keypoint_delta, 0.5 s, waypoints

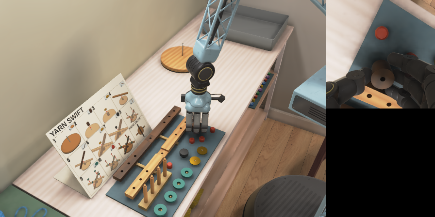R 129 963 1013, 1 100 0, -8 0 -100, 29, tips 0 -25 174, 30 20 177, 0 28 178, -30 20 177. Base. Camera 1006, 0 65 76, 100 1 0

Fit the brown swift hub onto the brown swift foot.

R499428532497501485499501515t500506499i500498499m500490497r500498499 B500500500
